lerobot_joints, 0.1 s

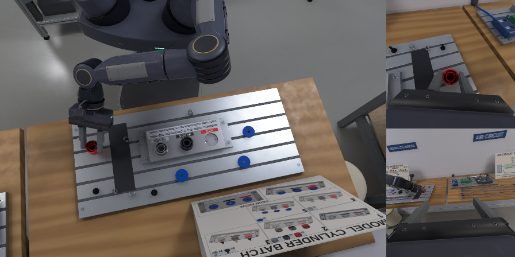R joints 91 1 -4 108 63 97 46, 237 -498 274, 91 30 -30, 31 -95 -2, 110. L joints -1 75 54 94 58 -72 94, 566 -86 55, 69 -6 -72, -10 -100 0, 39. Torso joints 536. Base. Camera 759 202 876, -32 1 -95, -10 99 4
{"right_j1.pos": 91.2, "right_j2.pos": 0.9, "right_j3.pos": -4.0, "right_j4.pos": 107.9, "right_j5.pos": 63.4, "right_j6.pos": 97.2, "right_j7.pos": 46.4, "right_grip.pos": 100, "left_j1.pos": -0.5, "left_j2.pos": 75.1, "left_j3.pos": 53.8, "left_j4.pos": 94.0, "left_j5.pos": 57.6, "left_j6.pos": -71.7, "left_j7.pos": 94.2, "left_grip.pos": 35, "t1.pos": 535.6, "forward.pos": 0.0, "left.pos": 0.0, "turn_left.pos": 0.0}

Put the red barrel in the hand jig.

{"right_j1.pos": 91.2, "right_j2.pos": 0.8, "right_j3.pos": -4.0, "right_j4.pos": 108.0, "right_j5.pos": 63.4, "right_j6.pos": 97.2, "right_j7.pos": 46.5, "right_grip.pos": 100, "left_j1.pos": 2.2, "left_j2.pos": 70.3, "left_j3.pos": 55.1, "left_j4.pos": 98.7, "left_j5.pos": 60.6, "left_j6.pos": -76.3, "left_j7.pos": 98.4, "left_grip.pos": 0, "t1.pos": 535.4, "forward.pos": 0.0, "left.pos": 0.0, "turn_left.pos": 0.0}
